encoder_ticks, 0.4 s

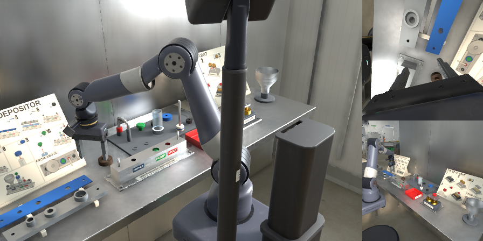R joints -35 30 78 -1 72 88, 446 265 1025, 1 -1 -100, 80 60 0, 76. Torso joints 497. Base. Camera -495 692 1647, 67 -59 -45, -67 -74 -2
1653,2391,2934,2037,2866,3052,76,497,0,0,2048

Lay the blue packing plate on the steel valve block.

1567,2519,2777,2044,2895,3334,76,497,0,0,2048
